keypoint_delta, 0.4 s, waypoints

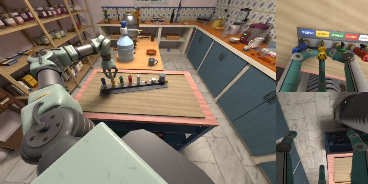R 530 305 -27, 0 100 0, -78 0 62, 142, tips 0 -82 147, 71 41 147, -71 41 147. L -201 434 565, 0 100 0, 71 0 70, 24, tips 0 21 146, 18 -10 146, -17 -10 146. Base. Head 39 46. Camera 573, 0 73 69, 100 0 0

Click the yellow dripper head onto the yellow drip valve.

R500500500501501500501500500 L498507501498500496504500502t500467478i462522466m539523465 B500500500
